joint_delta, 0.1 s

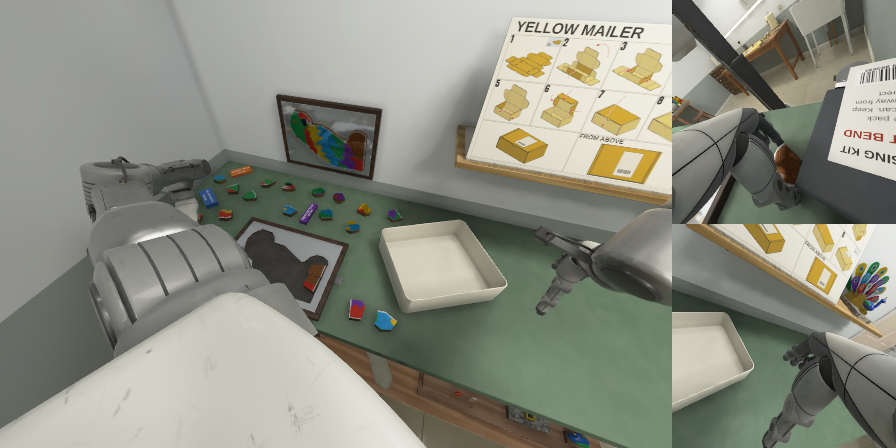R joints 79 41 -64 113 -127 93 -97, 561 -24 273, 0 0 -100, 100 0 0, 104, tips 9 -10 133, 25 112 135, 7 113 135, -11 113 131. L joints -21 77 -7 50 110 -97 -164, 75 799 19, 0 0 -100, 36 93 0, 44, tips 12 -9 134, 16 -92 136, 7 -47 80, -11 -43 71. Torso joints 789. Base. Head 50 47. Camera 105 64 688, 44 52 -73, 77 -64 0

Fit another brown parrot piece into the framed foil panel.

L499500500501500501501483t500493500i500507500m500500496r500500498 B500500500
